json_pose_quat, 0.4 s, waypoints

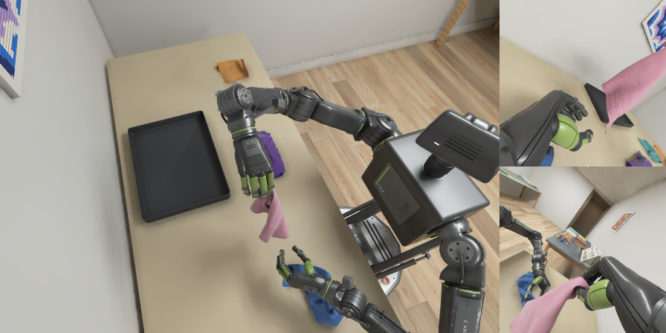R 525 -55 1175, -1 38 -93, -1 93 38, 0, tips 16 44 122, 20 58 125, 4 57 124, -13 54 122, -28 56 109. L 466 47 899, 2 -98 -21, -100 -2 0, 26, tips 15 -26 124, 21 -68 125, 4 -67 125, -12 -68 121, -28 -70 109. Base. Camera 669 256 1835, -17 -49 -85, -95 32 0
{"right": {"position": [0.525, -0.055, 1.175], "rotation": [0.005, 0.004, -0.981, -0.192], "gripper": 0.000, "thumb": [0.016, 0.044, 0.122], "index": [0.020, 0.058, 0.125], "middle": [0.004, 0.057, 0.124], "ring": [-0.013, 0.054, 0.122], "little": [-0.028, 0.056, 0.109]}, "left": {"position": [0.466, 0.047, 0.899], "rotation": [0.440, 0.554, -0.546, 0.448], "gripper": 0.026, "thumb": [0.015, -0.026, 0.124], "index": [0.021, -0.068, 0.125], "middle": [0.004, -0.067, 0.125], "ring": [-0.012, -0.068, 0.121], "little": [-0.028, -0.070, 0.109]}, "base": [0.000, 0.000, 0.000]}

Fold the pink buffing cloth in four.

{"right": {"position": [0.525, -0.056, 1.175], "thumb": [0.017, 0.053, 0.118], "index": [0.020, 0.050, 0.122], "middle": [0.004, 0.056, 0.123], "ring": [-0.013, 0.055, 0.122]}, "left": {"position": [0.465, 0.004, 0.899], "rotation": [0.442, 0.555, -0.541, 0.452], "index": [0.021, -0.067, 0.126], "ring": [-0.013, -0.068, 0.121]}}
